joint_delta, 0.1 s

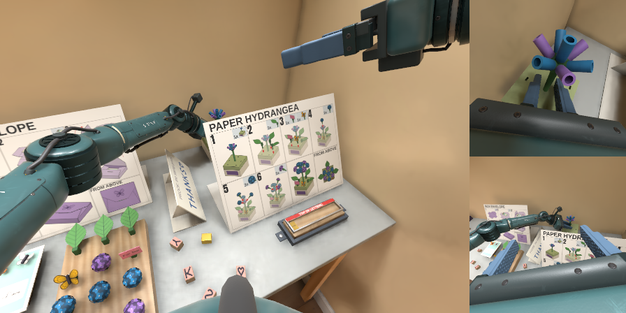R joints 70 40 -20 127 -102 85 23, 426 -107 446, 62 69 -39, 75 -66 3, 110. L joints 80 12 -98 33 -47 30 -50, 753 73 99, 58 -57 -58, -70 -72 0, 24. Torso joints 391. Base. Head 1 40. Camera 114 1 508, 77 1 -64, 1 -100 0

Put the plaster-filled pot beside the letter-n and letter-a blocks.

L500500500501500499501498 B500500500
